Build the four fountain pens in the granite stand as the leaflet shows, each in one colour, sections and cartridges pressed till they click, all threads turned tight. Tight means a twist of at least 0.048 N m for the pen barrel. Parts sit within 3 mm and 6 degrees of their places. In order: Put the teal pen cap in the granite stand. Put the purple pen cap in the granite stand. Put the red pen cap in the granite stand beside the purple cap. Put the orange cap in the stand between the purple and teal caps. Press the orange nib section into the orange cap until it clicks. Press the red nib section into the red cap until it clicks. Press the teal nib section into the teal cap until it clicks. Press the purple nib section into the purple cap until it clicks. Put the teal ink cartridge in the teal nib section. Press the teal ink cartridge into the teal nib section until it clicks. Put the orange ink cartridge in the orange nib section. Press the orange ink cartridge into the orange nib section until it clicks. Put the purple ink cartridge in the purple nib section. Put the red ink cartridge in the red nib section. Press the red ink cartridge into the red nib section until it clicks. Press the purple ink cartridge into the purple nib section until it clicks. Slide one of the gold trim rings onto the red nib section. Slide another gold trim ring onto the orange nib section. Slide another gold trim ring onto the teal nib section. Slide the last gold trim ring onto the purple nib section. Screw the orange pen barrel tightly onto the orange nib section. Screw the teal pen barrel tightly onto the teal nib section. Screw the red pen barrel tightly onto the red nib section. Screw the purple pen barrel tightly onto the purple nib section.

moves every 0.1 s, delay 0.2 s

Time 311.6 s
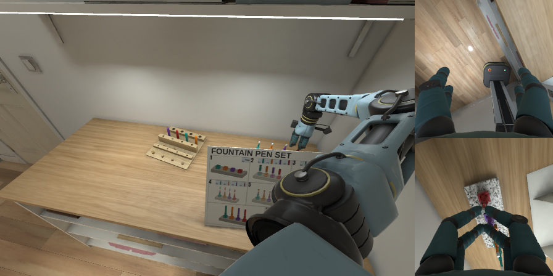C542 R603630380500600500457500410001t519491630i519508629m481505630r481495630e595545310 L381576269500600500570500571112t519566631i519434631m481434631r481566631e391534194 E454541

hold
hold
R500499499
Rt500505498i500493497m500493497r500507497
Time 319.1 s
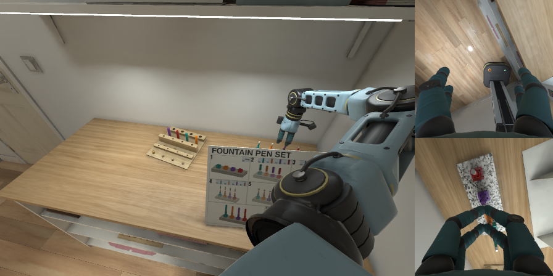C542 R589627384501600500457500410000t519497630i519506631m481506630r481496630e594545314 L381576270500600500570500571112t519566631i519434631m481434631r481566631e392534196 E454541

R502515502t500519489i500468479m500472481r500528481
hold
R503511502
hold
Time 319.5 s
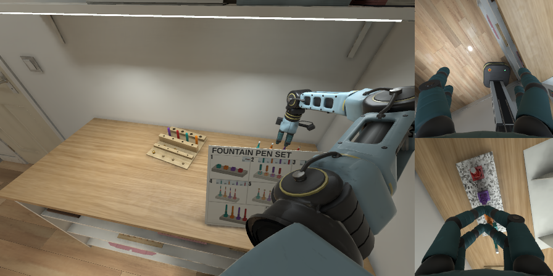C542 R589628384501600500457501410000t519497629i519506631m481506630r481496630e594546314 L381576270500600500570500571112t519566631i519434631m481434631r481566631e392534196 E454541

hold
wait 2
R502501501
R502491501
R502481501
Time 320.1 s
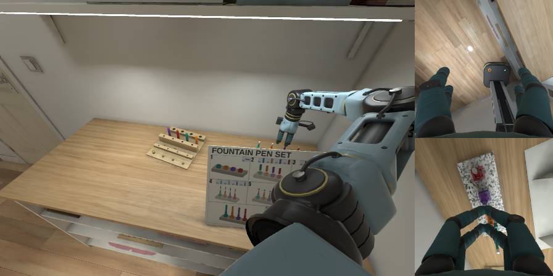C542 R589628385501600500457501410000t519497629i519506631m481506630r481496630e594546314 L381576270500600500570500571112t519566631i519434631m481434631r481566631e392534196 E454541

R501475499
R500479497
hold
hold
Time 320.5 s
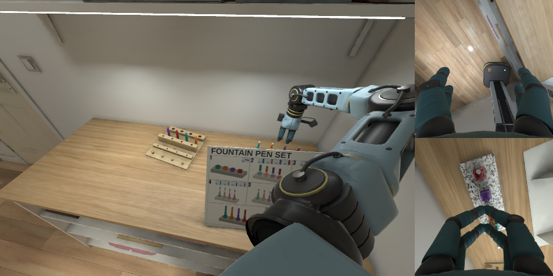C542 R588623384500600500457500410000t519497630i519506631m481506630r481496630e593543310 L381576269500600500570500571112t519566631i519434631m481434631r481566631e391534194 E454541

hold
hold
R500499499t500516491i500472482m500475484r500524484
Rt500510495i500481489m500484491r500515491
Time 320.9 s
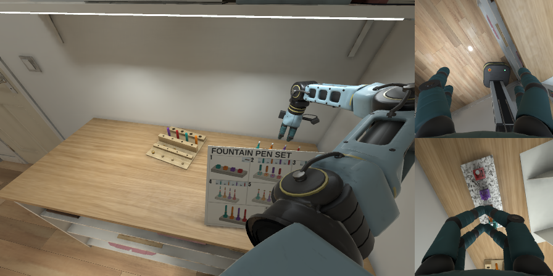C542 R589621384500600500457500410000t519497630i519506631m481506630r481496630e594543311 L381576269500600500570500571112t519566631i519434631m481434631r481566631e391534195 E454541

Rt500506497i500485492m500488493r500511493
Rt500489503i500503501m500506502r500493502
Rt500466507i500532506m500530506r500466507
Rt500446503i500553503m500554504r500443503
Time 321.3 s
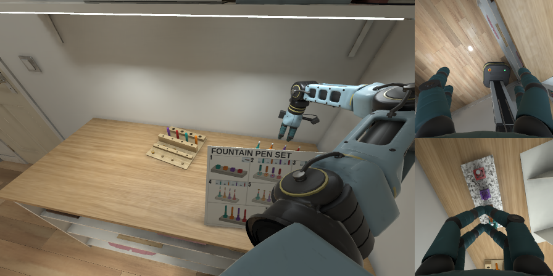C542 R589621384500600500457500410000t519495630i519506631m481506630r481495630e594543311 L381576269500600500570500571112t519566631i519434631m481434631r481566631e391534195 E454541

Rt500449499i500558499m500550501r500450501
Rm500537496r500463495
Rt500484495i500521494m500522494r500481494
Rm500512496
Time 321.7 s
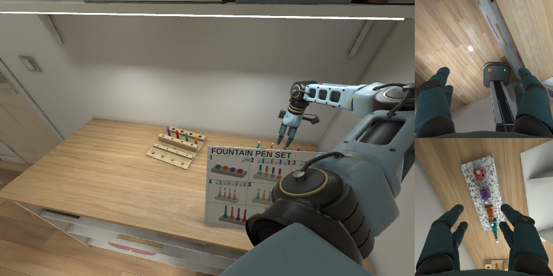C542 R588621384500600500457500410096t519442635i519554636m481552636r481447636e594543310 L381576269500600500570500571112t519566631i519434631m481434631r481566631e391534194 E454541

Ri500502498m500506498
Rt500511499i500488499m500490499r500510499
Rt500513500
Rr500511500
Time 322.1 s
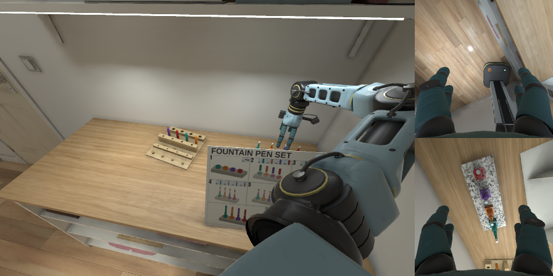C542 R589621384500600500457500410112t519433631i519567631m481567631r481433631e594543311 L381576269500600500570500571112t519566631i519434631m481434631r481566631e391534194 E454541

Rt500511499i500490499m500490499r500510499
Rt500512499i500489500m500489500r500511500
Rt500512495i500488497m500488498r500511498
Rt500514487i500488491m500488492r500512491
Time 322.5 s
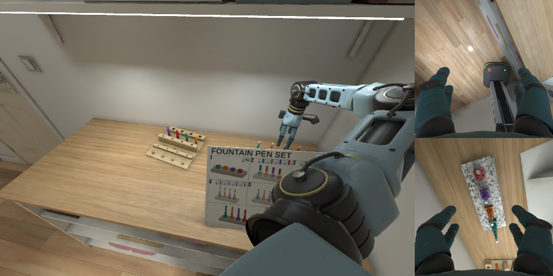C542 R588621384500600500457500410088t519449631i519553631m481553631r481447631e594543311 L381576269500600500570500571112t519566631i519434631m481434631r481566631e391534194 E454541

Rt500516483i500486486m500487486r500513486
Rt500514485i500485483m500484483r500516483
Rt500510490i500487486m500487486r500513486
Rt500509494i500491489m500490489r500510489
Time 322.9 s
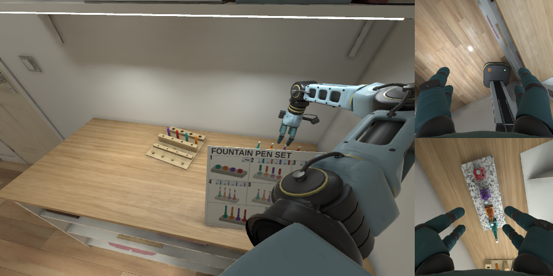C542 R589621384500600500457500410053t518468617i519537622m481538623r481462623e594543311 L381576269500600500570500571112t519566631i519434631m481434631r481566631e391534194 E454541

Rt500509497i500491494m500492494r500509494
Rt500508499i500491497m500492497r500508497
Rt500501499i500497499m500497499r500503499
Rt500505498i500495497m500495497r500505497
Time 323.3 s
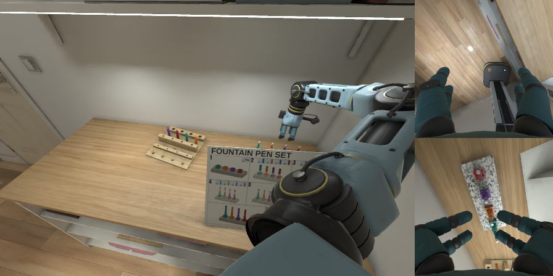C542 R589621384500600500457500410029t519479609i519525610m481525610r481475610e594543311 L381576269500600500570500571112t519566631i519434631m481434631r481566631e391534194 E454541

Rt500501500i500496500m500495499r500504499
Rt500505498i500493497m500493496r500507496
Rt500507496i500488493m500488493r500512493
Rt500499501i500500501m500499501r500501501
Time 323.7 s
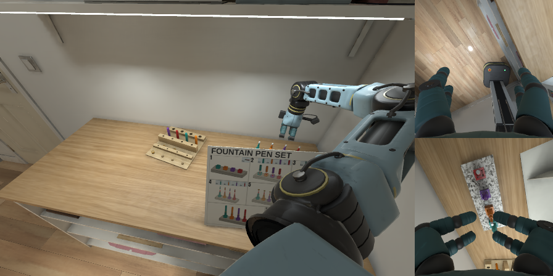C542 R589621384500600500457500410020t519483608i519519608m481519609r481481608e594543311 L381576269500600500570500571112t519566631i519434631m481434631r481566631e391534194 E454541

Rt500497502
Rm500505504
Ri500503502
hold
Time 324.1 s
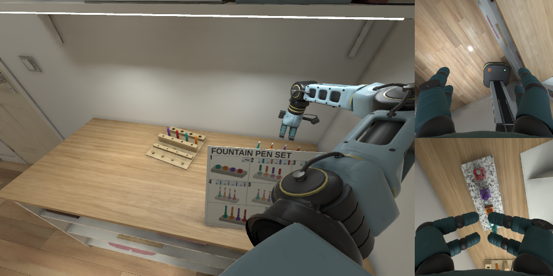C542 R589621384500600500457500410016t519484609i519516608m481516608r481484608e594543311 L381576269500600500570500571112t519566631i519434631m481434631r481566631e391534194 E454541

hold
B503502505
B513507519
B525514537
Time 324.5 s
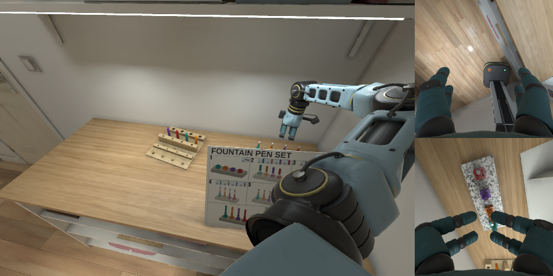C542 R588621384500600500457500410019t519483609i519517609m481517609r481483609e593543311 L381576269500600500570500571112t519566631i519434631m481434631r481566631e391534195 E454541

B534520551
B538522556
B536521552
B527516541
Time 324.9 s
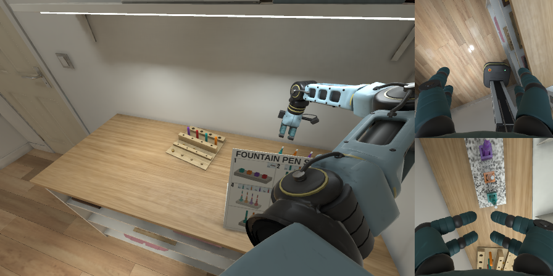C542 R588621384500600500457500410019t519483609i519517609m481517609r481483609e594543310 L381576269500600500570500571112t519566631i519434631m481434631r481566631e391534194 E454541

B514508523
B508502512
B514499517
B526499534
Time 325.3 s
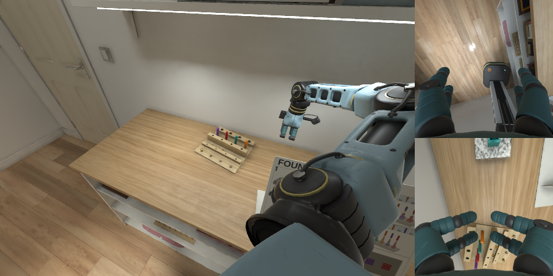C542 R589620384500600500457500410019t519483609i519517609m481517609r481483609e595543310 L382575269500600500570500571112t519566631i519434631m481434631r481566631e391534195 E454541

B538500548
B544501554
B542501551
B534501542
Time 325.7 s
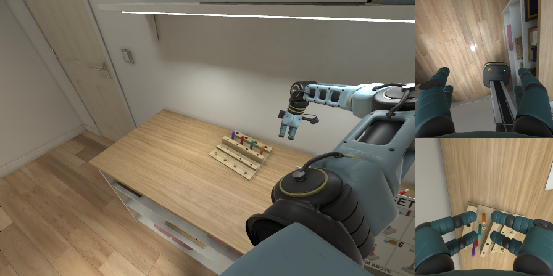C542 R588621384500600500457500410019t519483609i519517609m481517609r481483609e593543310 L381576269500600500570500571112t519566631i519434631m481434631r481566631e390534194 E454541

B521500527
hold
hold
hold
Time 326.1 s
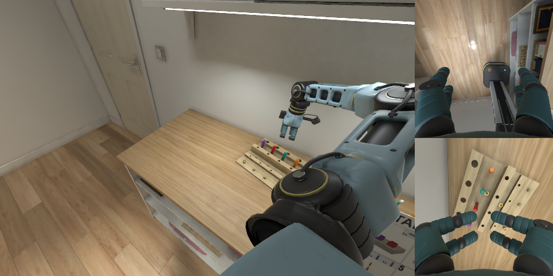C542 R590621383500600500457500410019t519483609i519517609m481517609r481483609e596543309 L382576269500600500570500571112t519566631i519434631m481434631r481566631e393534193 E454541

hold
hold
hold
hold
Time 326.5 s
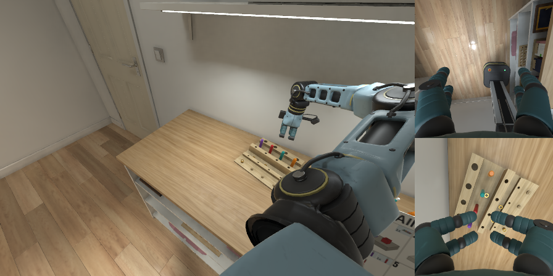C542 R588621384500600500457500410019t519483609i519517609m481517609r481483609e593543311 L381576270500600500570500571112t519566631i519434631m481434631r481566631e391534195 E454541

hold
hold
hold
hold
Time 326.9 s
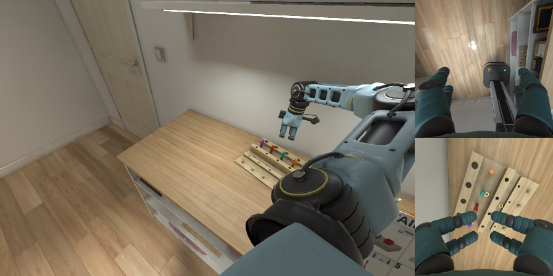C542 R589621384500600500457500410019t519483609i519517609m481517609r481483609e594543311 L381576269500600500570500571112t519566631i519434631m481434631r481566631e391534195 E454541

hold
R502504501500512500500
R505509504500524500500
R507515506500535500500
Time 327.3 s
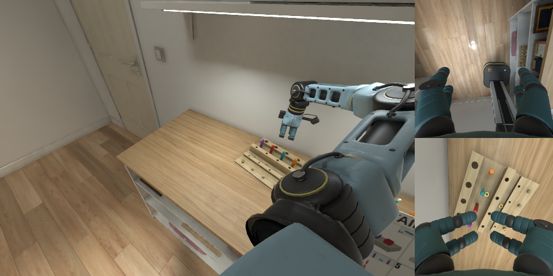C542 R589621384500600500454500411019t519483609i519517609m481517609r481483609e594543311 L381576269500600500570500571112t519566631i519434631m481434631r481566631e391534194 E454541

R507519507500541500500
R508522507500544500500
R510523507501546500500
R510523505501546499500
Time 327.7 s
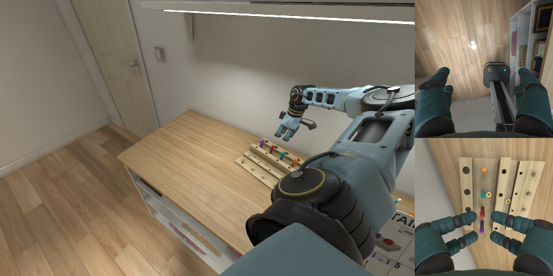C542 R591628387500600499420499441019t519483609i519517609m481517609r481483609e591547315 L381576269500600500570500571112t519566631i519434631m481434631r481566631e391534194 E454541

R511523505501546499500
R511522504500545500500
R511522503500545500500
R511523501500545500500
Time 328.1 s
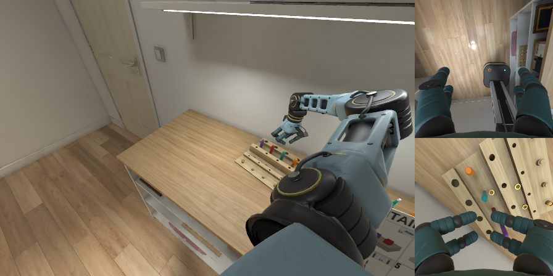C542 R595636389500600500400500492019t519483609i519517609m481517609r481483609e589551319 L381576269500600500570500571112t519566631i519434631m481434631r481566631e391534194 E454541

R511523501500546499500
R511523500501546499500
R510523499501544499500
R508524498501536500500
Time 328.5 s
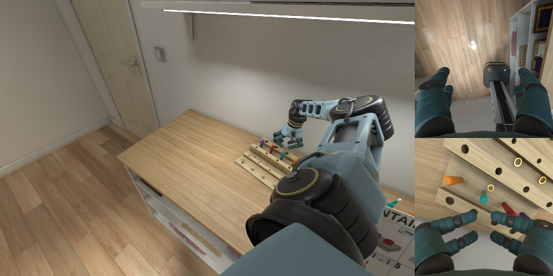C542 R599644390500600499411500545019t519483609i519517609m481517609r481483609e586556322 L381576269500600500570500571112t519566631i519434631m481434631r481566631e391534194 E454541

R505524498500527500500
R503517498500516500500
hold
hold
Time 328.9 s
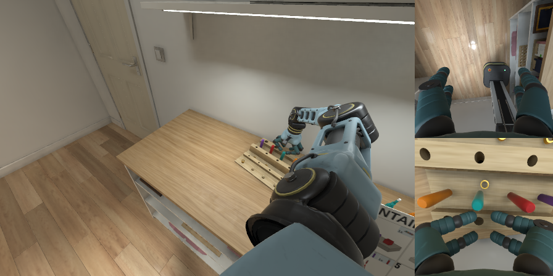C542 R601653390500600500433500574019t519483609i519517609m481517609r481483609e583562324 L381576269500600500570500571112t519566631i519434631m481434631r481566631e391534194 E454541

hold
hold
R494500493
R487502487
R482502482
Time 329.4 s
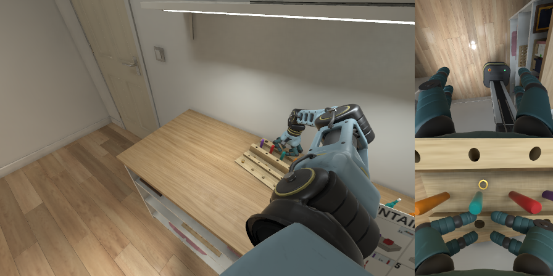C542 R601653390500600500435500576019t519483609i519517609m481517609r481483609e584562324 L381576269500600500570500571112t519566631i519434631m481434631r481566631e391534194 E454541

R481503481
R484507484
R490513489
R494518494
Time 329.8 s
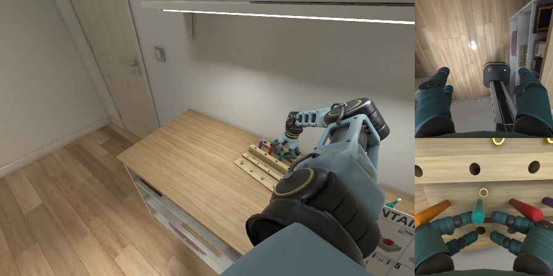C542 R595654385500600500435500576020t519483609i519518609m481517609r481483609e586556321 L381576269500600500570500571112t519566631i519434631m481434631r481566631e391534194 E454541

R497519497i500499500
R499514498
Ri500495500m500497502r500504501
Rm500498503r500503502
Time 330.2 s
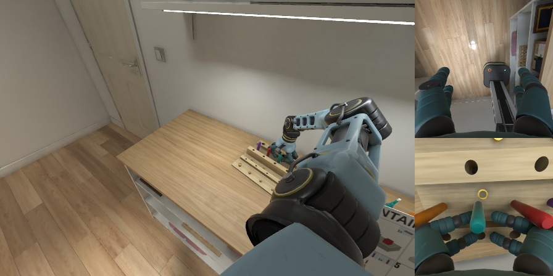C542 R594658384500600501435500576020t519482609i519518609m481517606r481483607e586558323 L381576270500600500570500571112t519566631i519434631m481434631r481566631e392534195 E454541

hold
Ri500495500m500498503r500503502
Ri500495500r500504502
Ri500495500m500503504r500504501
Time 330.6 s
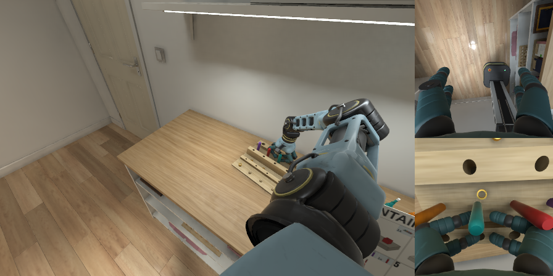C542 R594658385499600501435499576018t519481609i519515609m481516605r481487608e586558323 L381576270500600500570500571112t519566631i519434631m481434631r481566631e392534196 E454541

Ri500495500r500504501
Ri500495500r500504501
R499511497i500495500m500503504r500504501
Ri500499499m500504504r500504501
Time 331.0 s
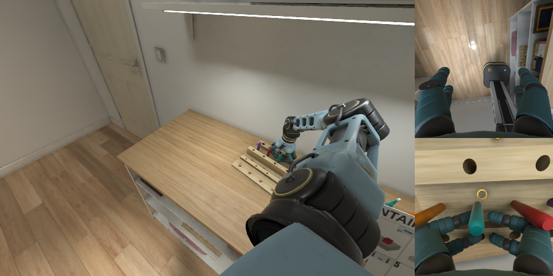C542 R594658384500600501435499576014t519482609i519512610m481516605r481490608e586558323 L381576270500600500570500571112t519566631i519434631m481434631r481566631e392534196 E454541

Rr500504501
Ri500500499r500504501
Ri500498499r500499501
Rt500502499i500495498m500501504r500501500
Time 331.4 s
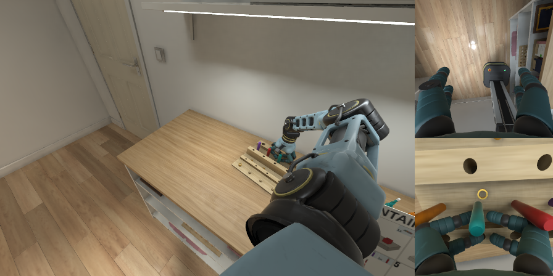C542 R594658384500600500435500576014t519482609i519512609m481517604r481493608e586558323 L381576270500600500570500571112t519566631i519434631m481434631r481566631e392534196 E454541

Rm500500503r500501499
hold
Rm500501504
hold
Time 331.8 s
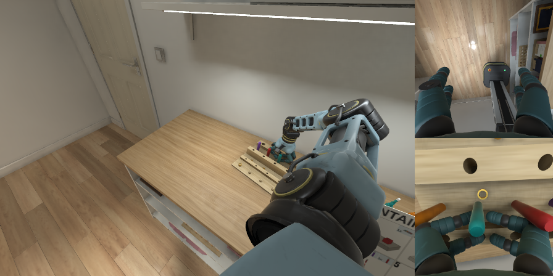C542 R594658384500600501435499576011t519483609i519510608m481516603r481493607e586558323 L381576270500600500570500571112t519566631i519434631m481434631r481566631e392534195 E454541

hold
R500504498i500498499r500500501
R501498499t500501500i500502500m500501505r500495502
R504494502t500500501i500506500r500491502
R506490504i500507501m500502505r500490502
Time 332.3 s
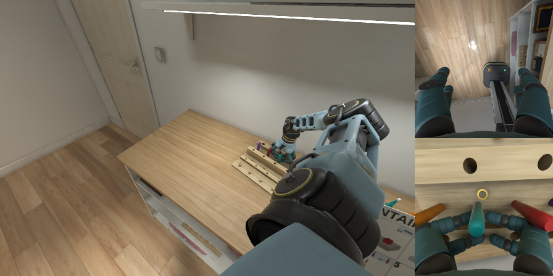C542 R594658384499600500435500576011t519483609i519510608m481516604r481493607e586558323 L381576270500600500570500571112t519566631i519434631m481434631r481566631e391534195 E454541

R506485504i500507501m500502504r500492501
R504480502i500504501
R502474500501500499500i500502500
R500471499e508485490
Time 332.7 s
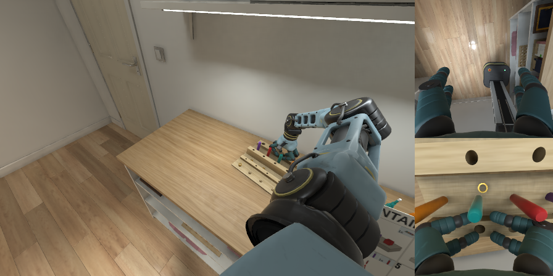C542 R596653385500600500434500576019t519483610i519517609m481518609r481483609e586556322 L381576269500600500570500571112t519566631i519434631m481434631r481566631e391534194 E454541

R499472497501500499500e509485489
R496476495501500499500
R490483489
R484489485501500499500
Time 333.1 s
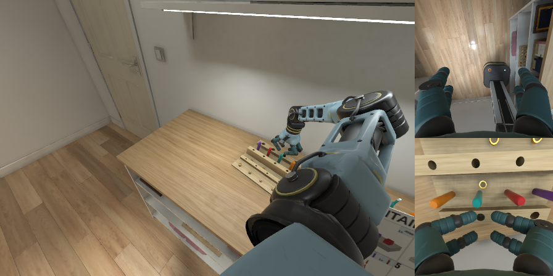C542 R595645385501600501434500576019t519483610i519518609m481518609r481482609e589550318 L381576269500600500570500571112t519566631i519434631m481434631r481566631e391534194 E454541

R482496483
R485502485501501499500
R491509489
R496514494
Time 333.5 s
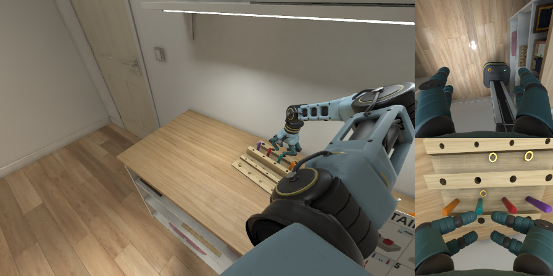C542 R590642380503600502435500576019t519483610i519518609m481518609r481482609e591545315 L381576269500600500570500571112t519566631i519434631m481434631r481566631e391534195 E454541

R498511497
hold
hold
hold
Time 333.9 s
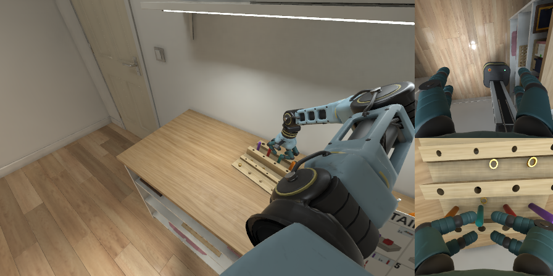C542 R589646379503600502435500576019t519483610i519518609m481518609r481482609e591546315 L381576269500600500570500571112t519566631i519434631m481434631r481566631e391534194 E454541

hold
R500506499
R501513499
R501519499
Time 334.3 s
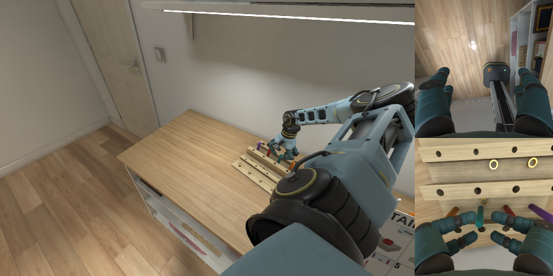C542 R589647379503600502435500576019t519483610i519518609m481518609r481482609e591546316 L381576269500600500570500571112t519566631i519434631m481434631r481566631e391534195 E454541

R501520499
R500520498
R500520498
R500519498
